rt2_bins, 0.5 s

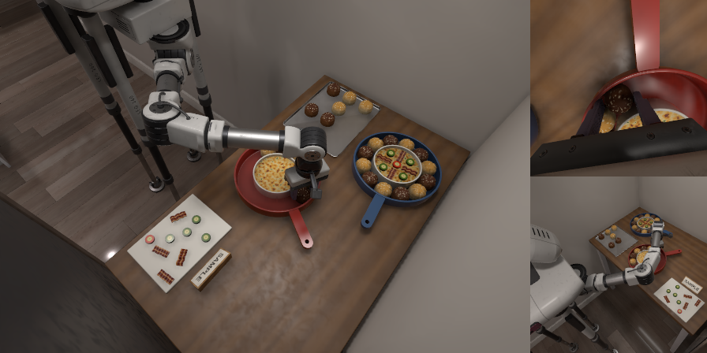R 815 -44 38, 1 0 -100, -44 -90 0, 52. Camera 1032 -456 830, -36 40 -84, 75 66 0

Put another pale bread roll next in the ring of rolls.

0 127 140 158 128 128 126 112
